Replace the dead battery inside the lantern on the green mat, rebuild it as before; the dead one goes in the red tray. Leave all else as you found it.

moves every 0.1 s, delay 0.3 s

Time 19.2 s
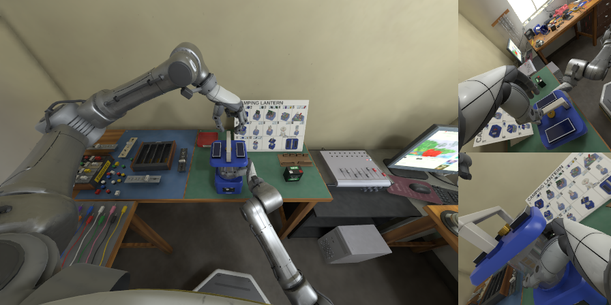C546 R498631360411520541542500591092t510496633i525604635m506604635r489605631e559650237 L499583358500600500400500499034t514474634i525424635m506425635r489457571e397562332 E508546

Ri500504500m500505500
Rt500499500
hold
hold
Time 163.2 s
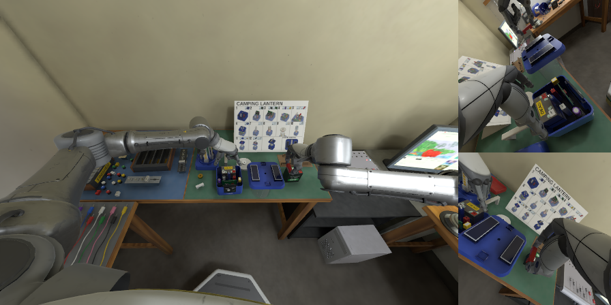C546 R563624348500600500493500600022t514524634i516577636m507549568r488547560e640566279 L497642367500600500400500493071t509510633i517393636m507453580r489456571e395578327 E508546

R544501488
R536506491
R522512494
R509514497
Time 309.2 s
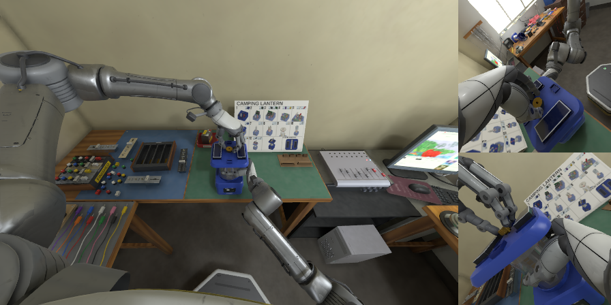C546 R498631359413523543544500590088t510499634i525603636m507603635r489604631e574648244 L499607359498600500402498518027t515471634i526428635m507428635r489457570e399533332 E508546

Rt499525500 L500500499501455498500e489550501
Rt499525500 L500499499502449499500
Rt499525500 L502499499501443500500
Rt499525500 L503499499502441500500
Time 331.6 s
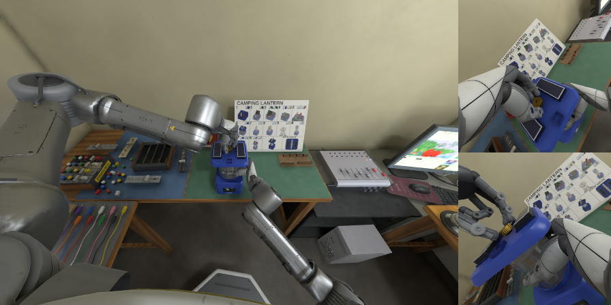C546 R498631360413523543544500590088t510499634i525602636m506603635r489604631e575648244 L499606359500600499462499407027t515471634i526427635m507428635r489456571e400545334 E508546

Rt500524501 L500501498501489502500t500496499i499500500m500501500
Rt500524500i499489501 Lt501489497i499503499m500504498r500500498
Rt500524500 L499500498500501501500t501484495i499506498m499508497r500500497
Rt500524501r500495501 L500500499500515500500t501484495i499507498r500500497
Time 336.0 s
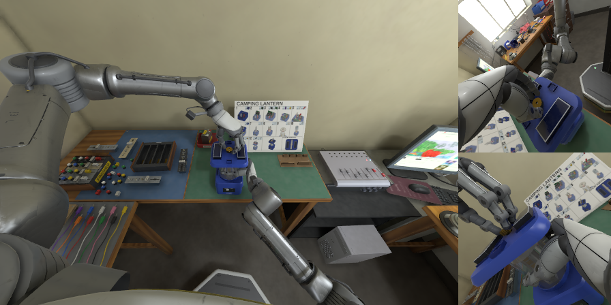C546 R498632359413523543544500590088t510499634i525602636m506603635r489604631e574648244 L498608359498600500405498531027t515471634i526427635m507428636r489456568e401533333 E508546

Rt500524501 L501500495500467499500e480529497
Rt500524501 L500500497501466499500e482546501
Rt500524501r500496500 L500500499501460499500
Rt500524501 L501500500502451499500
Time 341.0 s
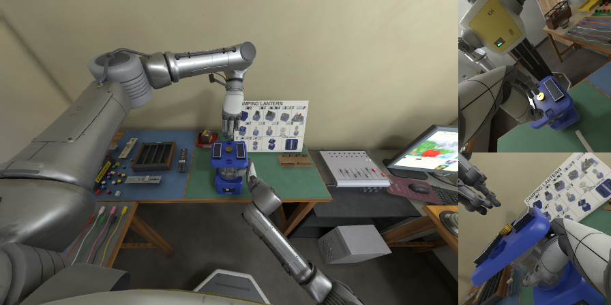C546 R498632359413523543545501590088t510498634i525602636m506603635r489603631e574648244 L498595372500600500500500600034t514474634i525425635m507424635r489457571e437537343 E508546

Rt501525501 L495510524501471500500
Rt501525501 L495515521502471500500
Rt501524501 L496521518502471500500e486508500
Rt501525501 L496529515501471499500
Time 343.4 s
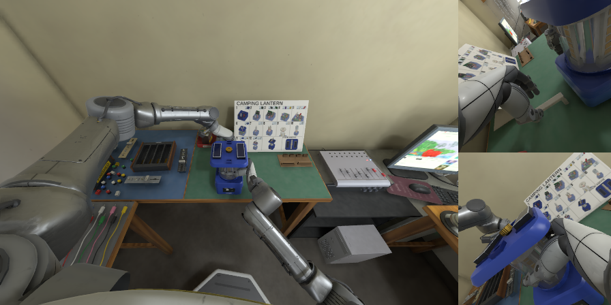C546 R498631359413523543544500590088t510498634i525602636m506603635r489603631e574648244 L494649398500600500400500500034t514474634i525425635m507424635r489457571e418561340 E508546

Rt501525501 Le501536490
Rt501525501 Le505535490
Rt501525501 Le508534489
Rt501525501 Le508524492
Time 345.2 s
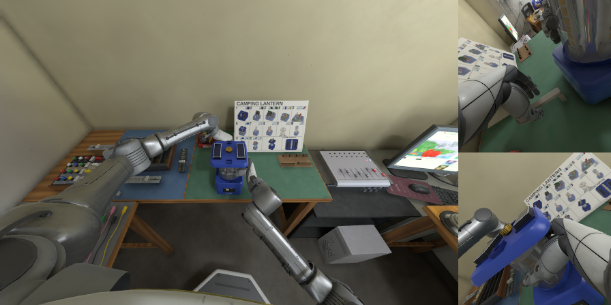C546 R498632359413523543545500590088t510498634i525602636m506603635r489603631e574648244 L494657398500600500400500498030t515472634i525427635m507425635r489457571e418593331 E508546

Rt501525501 Lt500497500i500505500m500504500
Rt501525501 Lt501497500i500505500m500504500
Rt501525501 Lt501497500i500505500m500504500
Rt501525501 Lt500501500i500501499m500504500
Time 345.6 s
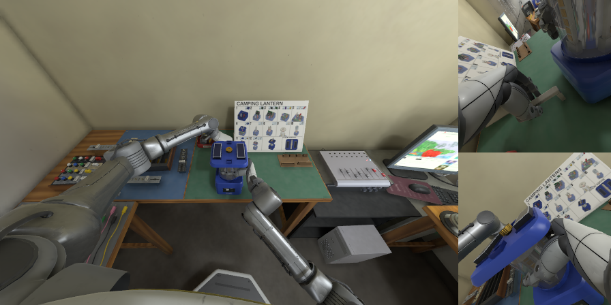C546 R498632359413523543545500590088t510498634i525602636m506603635r489603631e574648244 L494658398500600500400500497020t516468634i525433635m507431635r489457571e418594331 E508546

Rt501525501 Li500500499m500504500
Rt501525501 Lt500495499i500504499m500501500
Rt501525501 L500498499t501486496i499508498m500503498r500499498
Rt501525501 L500496499t502479493i498511497m500506496r500500497
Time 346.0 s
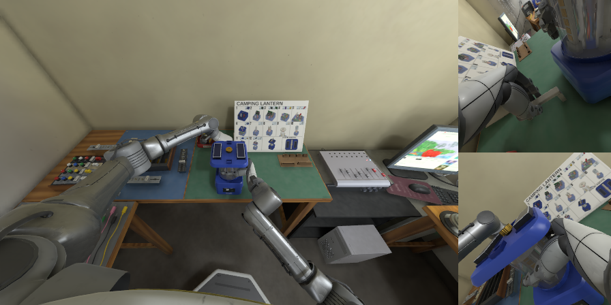C546 R498632359413523543545500590088t510498634i525602636m506603635r489603631e574648244 L494658398500600500400500497014t516467634i526437636m507436635r489457571e418594331 E508546

Rt501525501 L500493499t502478493i498511496m499508496r500500497
Rt501525501 L500489499t502480493r500500497
Rt501525501 L501485499t502480494i497512496r500500497
Rt501525501 L501484499t502480493r500500497
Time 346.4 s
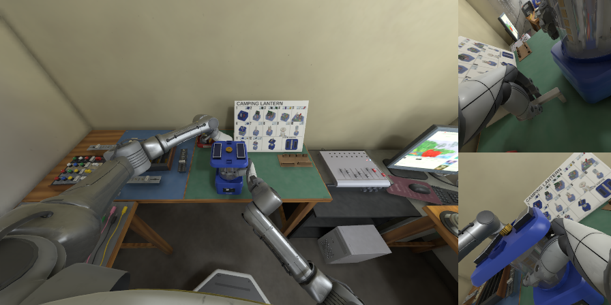C546 R498632359413523543545500590088t510498634i525602636m506603635r489603631e574648244 L494658398500600500400500497011t516465634i526438635m507437635r489456569e418593331 E508546

Rt501524501 L501485499t502480493r500499497
Rt501524501 L500491498t502481493r500499497
Rt501525501m499494500 Lt501481493i498513495r500499497
Rt501525501 Lt501481494
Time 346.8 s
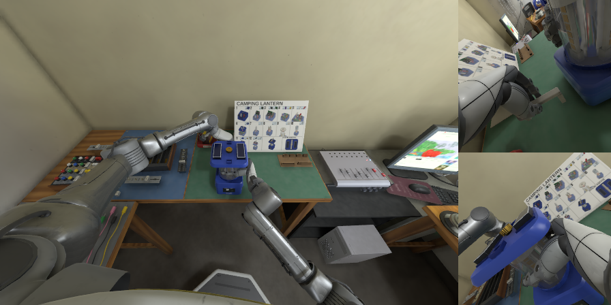C546 R498632359413523543545500590088t510498634i525602636m506603635r489603631e574648244 L494653398500600501400500497011t516464634i525438636m506437634r489456565e417591331 E508546

Rt501524501 Lt501481494r500499498
Rt501524501 L501499499t501481493
Rt501524501 Lt501480493i498512495r500498499
Rt501524501 L499493499t501480493
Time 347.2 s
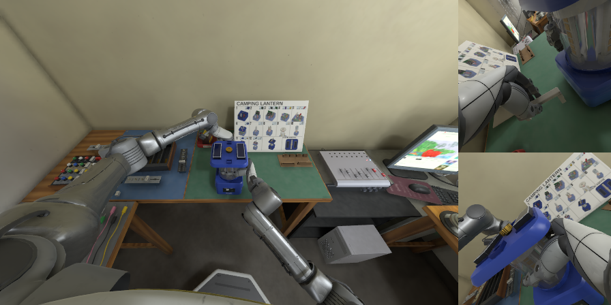C546 R498632359413523543545500590088t510498634i525602636m506603635r489603631e574648244 L494651398500600500400500497011t516464634i525438636m506437634r489455562e416591331 E508546

Rt501524501 L496485500t501480493
Rt501525501 L493473502t501480493
Rt501524501 L491462502499500499500t501480493
Rt501524501 L488453503t501480493
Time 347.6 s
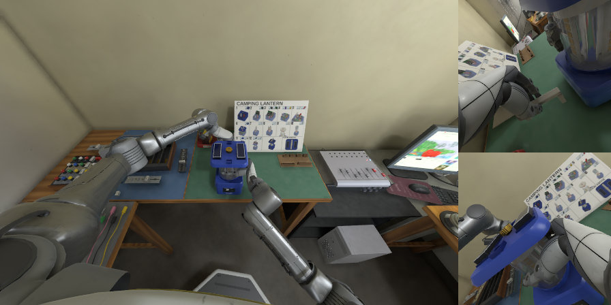C546 R498632359413523543544500590088t510498634i525602636m506603635r489603631e574648244 L494650398500600500400500497011t516464634i526438636m506437634r489453560e416590331 E508546

Rt501524501 L486447504t501480493m500507497e489472506
Rt501524501m500494500 L485445504t501480493e490469507
Rt501524501 L486444503t501481493
Rt501524501r500495501 L488445499499500500500t501481493
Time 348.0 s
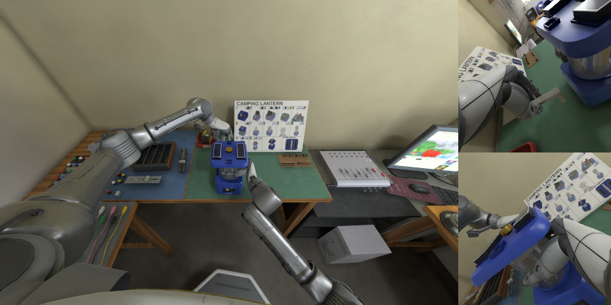C546 R498632359413523543544500590088t510498634i525602636m506603635r489603631e574648244 L490636399501600500400501497011t516464634i526438635m506437634r489453560e411584333 E508546

Rt501524501 L490444493t501481493
Rt500524501 L492446484499500500500t501481493
Rt500525501r500496500 L496449474498500500500t501481493
Rt500524501 L501456464t501481493e483480495
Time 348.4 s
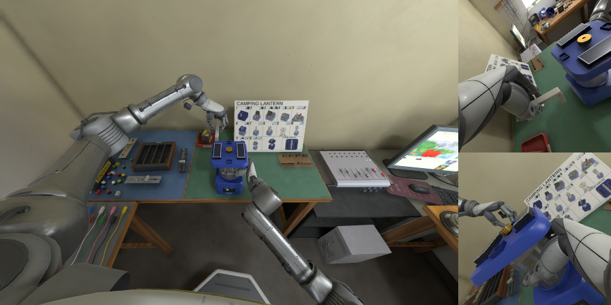C546 R498631359413523543544500590088t510498634i525602636m506603635r489603631e574648244 L484613401501600500400501497011t516464634i526438635m506437635r489453560e406572334 E508546

Rt500524501 L506463457498500500500t501481494i497513495e482483493
Rt500524501 L510471452498500499500t500481494e484488493
Rt500524501 L513476449498500499500t500481494
Rt500524501 L517486449498500499500t500480493
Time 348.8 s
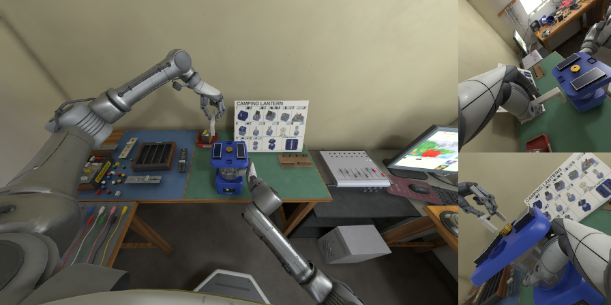C546 R498632359413523543544500590088t510498634i525602636m506603635r489603631e574648244 L482592391501600499400501497011t516464634i526438635m506437635r489453560e398562332 E508546

Rt500524501 L523500451497500499500t500480493
Rt500524501 L526517460t500480493
Rt500524501 L526529475497500499500t500480493
Rt500524501 L522531487t500480493
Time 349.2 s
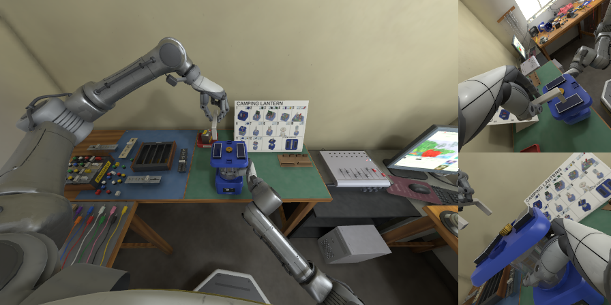C546 R498631359413523543544500590088t510498634i525602636m506603635r489603631e574648244 L487582371501600497400501497011t516465634i525438635m506437634r489453560e391558329 E508546

Rt500524501 L516526494t500480493
Rt500524501 L509515497t500480493
Rt500524501 Lt500481493
Rt500524501 L501501499t500481493
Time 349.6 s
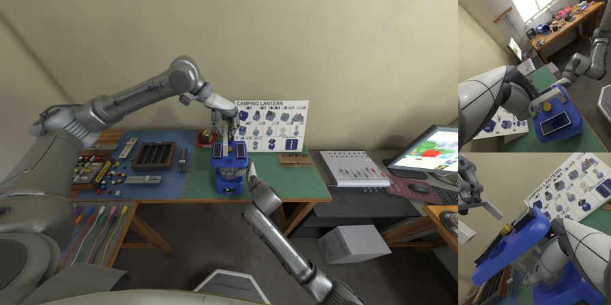C546 R498631360413523543544500590088t510498634i525602636m506603635r489603631e574648244 L496590360502600494400502496011t516465634i525438635m506437634r489453560e394565330 E508546

Rt500524501 Lt500481493
Rt500524501 Lt500481494
Rt500524501 Lt500481494
Rt500524501 Lt500481494
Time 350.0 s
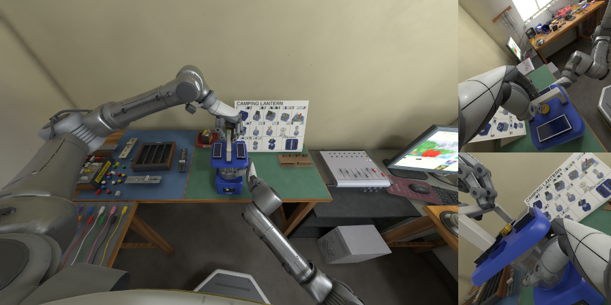C546 R498631359413523543544500590088t510498634i525602636m506603635r489603631e574648244 L499596359503600494400502496011t516465634i525438635m506437634r489453560e395567330 E508546

Rt500524501 Lt500480494
Rt500524501r500495501 Lt500480493
Rt500524501 Lt500480493
Rt500524501 Lt500481493m500506498
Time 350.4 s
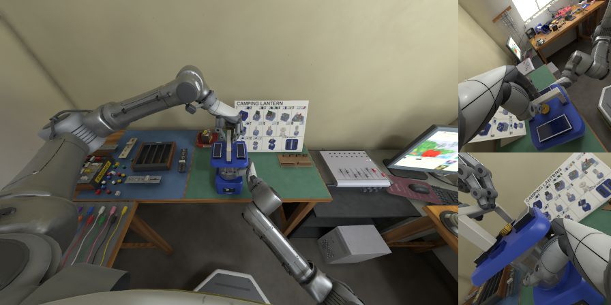C546 R498631359413523543544500590088t510498634i525602636m506603635r489603631e574648244 L499596360503600494400502496011t516465634i525438635m506437634r489453560e395568330 E508546

Rt500524501r500496500 L501499499t499481494
Rt500524501 Lt499481493
Rt500524501 Lt499481493
Rt500524501 Lt499481493
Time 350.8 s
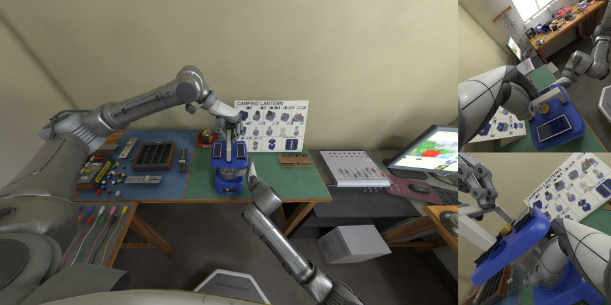C546 R498631359413523543544500590088t510498634i525602636m506603635r489603631e574648244 L499596360503600494400502496011t516465634i525438635m506437635r489453560e395568330 E508546

Rt500524501 Lt499481494
Rt500524501 Lt499481494
Rt500524501 L501500498502499500500t499481494
Rt500524501 L501501497504499500500t499481493
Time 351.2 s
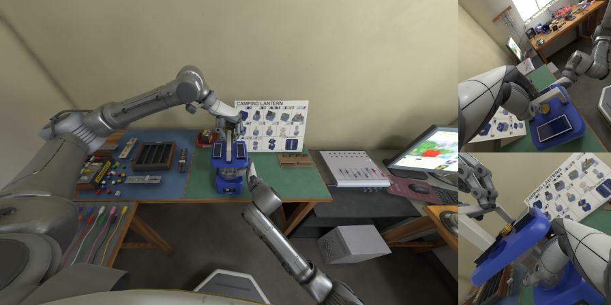C546 R498631359413523543544500590088t510498634i525602636m506603635r489603631e574648244 L499596360503600494400502496011t516465634i525438635m507437635r489453560e395568330 E508546

Rt500524501 L501502498504499500500t499481493
Rt500524501 L501503498t499481493
Rt500524501 L501503499t499481494
Rt500524501 L501502499t499481494
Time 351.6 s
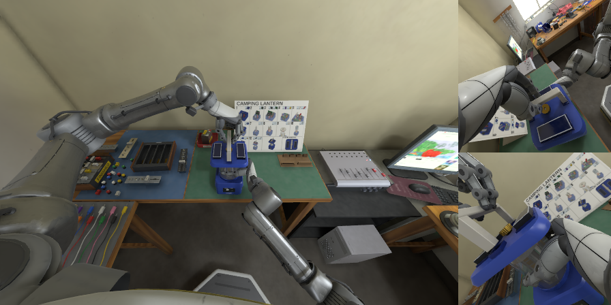C546 R498631359413523543544500590088t510498634i525602636m506603635r489603631e574648244 L499597359503600497400502496011t516465634i525438635m507437635r489453560e394568329 E508546

Rt500524501 L501502499t499481494
Rt500524501 L500502499t499481494
Rt500524501 L500501499t499481494
Rt500524501r500495501 Lt499481493
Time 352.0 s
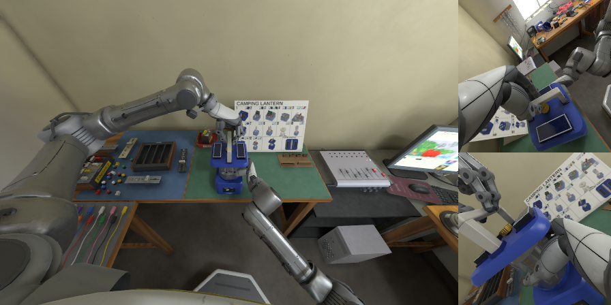C546 R498631359413523543544500590088t510498634i525602636m506603635r489603631e574648244 L499598359503600498400503495011t516465634i525438635m507437635r489453560e394569329 E508546

Rt500524501 Lt499481493
Rt500524501 Lt499481493
Rt500524501r500496500 Lt499481494
Rt500524501 Lt499481494
Rt500524501 Lt499487496i498509497m500505498
Rt500524501 Lt500496499i500503499m500501499
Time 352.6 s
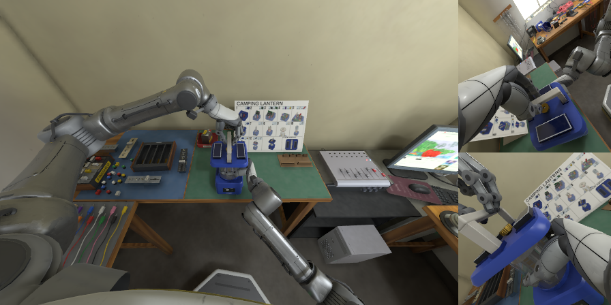C546 R498631360413523543544500590088t510498634i525602636m506603635r489603631e574648244 L499599360503600498400503495011t516465634i525438635m507437635r489453560e394569329 E508546

Rt500524501 Lt500500499i500499500m500499500
Rt500524501 Lt500501500
Rt500524501 Li500499500m500499500
Rt500524501 L501500498t500501500i500499500m500499500
Rt499524501 Lt500503500i500497500m500497500
Rt499524501 Lt499504500i500493500m500495500r500502504
Rt499524501 Lm500495500r500501505
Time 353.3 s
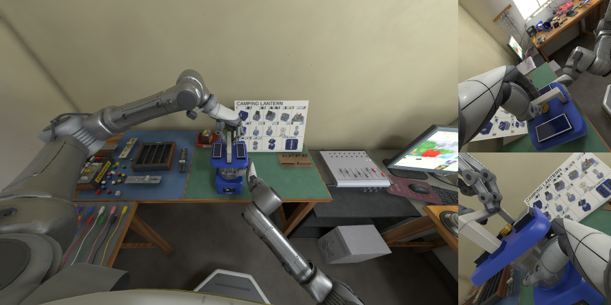C546 R498631360413523543544500590088t510498634i525602636m506603635r489603631e574648244 L499599360503600498400503495015t516467634i526437636m507435635r489453560e394569329 E508546

Rt499524501 Lt500501500r500501506
Rt499524501 L500498499t500499500r500501506
Rt499524501 L500492499
Rt499524501 L501487499r500502504
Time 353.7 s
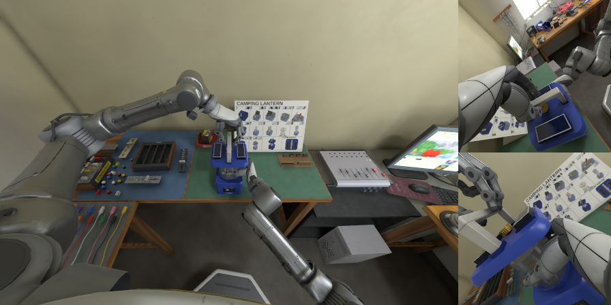C546 R498631360413523543544500590088t510498634i525602636m506603635r489603631e574648244 L499599359503600498400503495022t515470634i526432636m507431635r489454562e394569329 E508546

Rt499524501 L501484499
Rt499524501 L501485499t500498500i500503500m500502500
Rt499524501 L499490498t501496500i500506500m500505500
Rt499524501 L498496497t501496500
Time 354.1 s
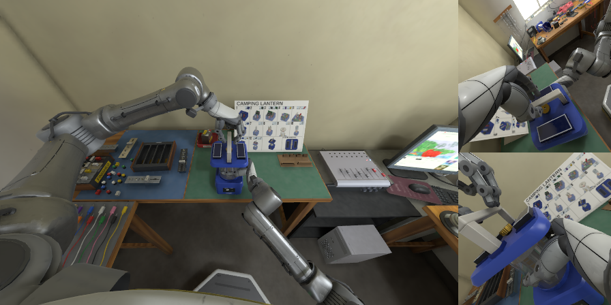C546 R498631359413523543544500590088t510498634i525602636m506603635r489603631e574648244 L499596359503600498400503495024t515470634i526429636m507429635r489456570e394568329 E508546

Rt499524501 Lt501496500i500506499m500505500
Rt499524501 Lt501497500m500505500
Rt499524501 L500502499t501497500i500503500
Rt499524501 L500504499t501497500
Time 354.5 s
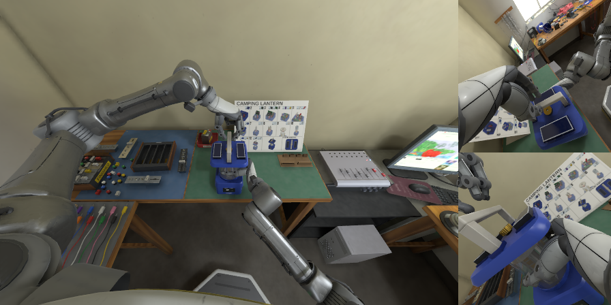C546 R498631360413523543544500590088t510498634i525602636m506603635r489603631e574648244 L498592359503600498400503495016t516466634i526434636m507433635r489457571e394566330 E508546

Rt499524501 L500505499t501491497i499504498m500504498r500499499
Rt499524501 L501505499t500500501i500501500m500500501r500499500
Rt499524501 L501505499t500499500i500501500m500501500
Rt499524501 L501504499t500491497i499505499m499505498r500500498
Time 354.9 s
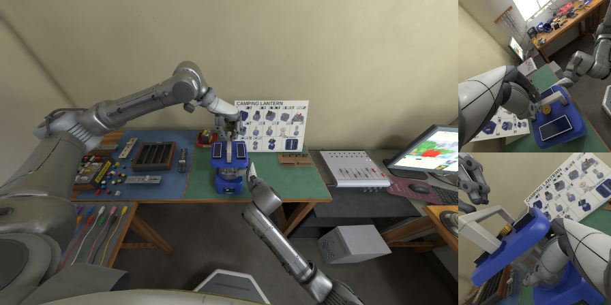C546 R498631360413523543544500590088t510498634i525602636m506603635r489603631e574648244 L498593359503600498400503495008t516462634i526438635m507438635r489457571e394566329 E508546

Rt499524501 L500506498t500501500i500499500m500498501r500501501
Rt499524500 L500507498m500495503
Rt499524500 L500508499t499505502i501495501m501493503
Rt499524501m500493500 L500509499i501495502m501492504
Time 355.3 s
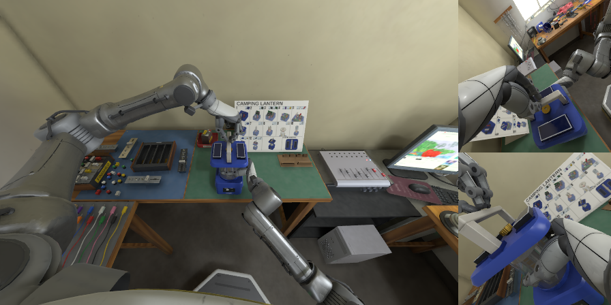C546 R498631360413523543544500590088t510498634i525602636m506603635r489603631e574648244 L498595359503600498400503495000t517458633i525441635m507442633r489456570e394567329 E508546

Rt499523501r500495501 Lt499506502i501495502m501492504
Rt499523501i500488502 Lt498508503m501491505
Rt499523500 Lt498509503i501495502
Rt499523500r500496501 L500510499t498510503i501494502m501490505
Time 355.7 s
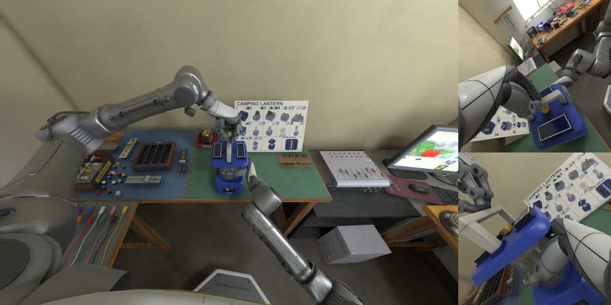C546 R498632360413523543544500590088t510499634i525602636m506603635r489604631e574648244 L498596360503600499400503495000t518456633i525441634m507442633r489457572e394568329 E508546

Rt499523500 L500508499t498511503m501489506
Rt499523500 L501500499t498512503m501488506
Rt499523500r500497500 L500490498t497515503i501492502m501486506
Rt499524501 L496476495t498512501i500496500m500482505
Rt499524501m500494500 L489467488t499505499i499495499m500489500
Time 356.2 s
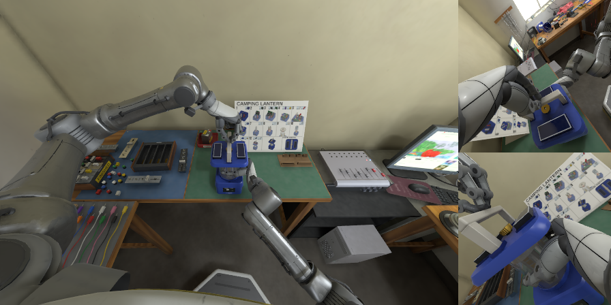C546 R498632360413523543545500589088t510499634i525603636m506603635r489604632e574648245 L498595360503600499400503495001t517456634i526437636m507442633r489457572e394568330 E508546

Rt499524501i499489501r500497500 L477468477t500503498i499494499m499496497
R500499499t499524501 L467474469t499505498i500491499m500498497e466479479
R500496499t499524501 L463478467t499508499i500490500m500495498
R500493499t499524501r500496501 L467481470t498510500i500489500m500492499
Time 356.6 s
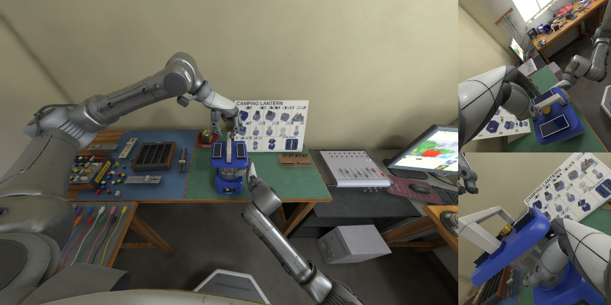C546 R498631359413523544545501589088t510498634i525602636m506602635r489603632e573648244 L496588357503600498400503495027t515471636i526432636m507425639r489457572e391563328 E508546

R501490499500499500500t499524501 L475486477t498510500i500489500m500490500
R503488499t499524500 L484490484t498511500i500489500m500490500
R509489498t499525500i501489501r500497500 L493494490t498510500i500490500m500490500
R515492498t499525500r500498500 Li500494500
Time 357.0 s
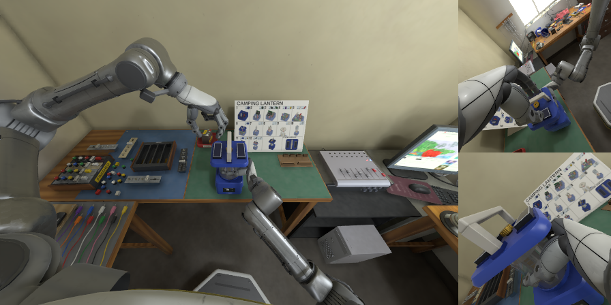C546 R498631360413524543545501589088t510498634i524602636m506603635r488603632e574648244 L481577344503600499400503495047t513481634i525418636m507418635r489457572e378554318 E508546

R520495498t499524500 Lm500497500
R523495499t498524500r500497500
R524495499t498524500
R524495498t498524500 L500499498
